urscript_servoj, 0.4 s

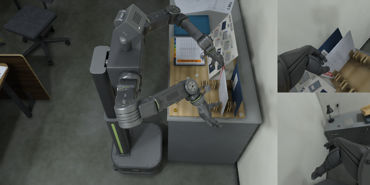R joints -4 127 15 129 -105 67 0, 496 -344 550, 83 20 -53, -5 -91 -41, 81, tips 13 -10 103, 18 89 104, 3 90 105, -11 90 102, -24 88 86. L joints 72 48 -83 103 51 -57 50, 569 147 279, -1 -7 -100, -97 25 -1, 14, tips 13 -26 105, 17 -52 105, 3 -52 105, -11 -52 102, -23 -54 91. Torso joints 928. Base. Camera 262 -961 1624, -10 56 -82, 99 7 -8
servoj([-0.0688, 2.2108, 0.2669, 2.2436, -1.8359, 1.1621, 0.0045]) # right
rq_move(0) # right
set_thumb([0.013, -0.010, 0.103]) # right
set_index([0.018, 0.089, 0.104]) # right
set_middle([0.003, 0.090, 0.105]) # right
set_ring([-0.011, 0.090, 0.102]) # right
set_little([-0.024, 0.088, 0.086]) # right
servoj([1.2482, 0.8329, -1.4438, 1.7991, 0.8968, -0.9905, 0.8777]) # left
rq_move(212) # left
set_thumb([0.013, -0.026, 0.105]) # left
set_index([0.017, -0.052, 0.105]) # left
set_middle([0.003, -0.052, 0.105]) # left
set_ring([-0.011, -0.052, 0.102]) # left
set_little([-0.023, -0.054, 0.091]) # left
set_torso([0.928])
set_base([0.000, 0.000, 0.0000])

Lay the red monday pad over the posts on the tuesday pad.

servoj([-0.0651, 2.2100, 0.2668, 2.2446, -1.8338, 1.1632, 0.0025]) # right
servoj([1.2013, 0.6301, -1.3881, 1.5224, 0.8631, -0.9469, 1.0883]) # left
rq_move(213) # left
set_base([0.000, 0.000, -0.0002])
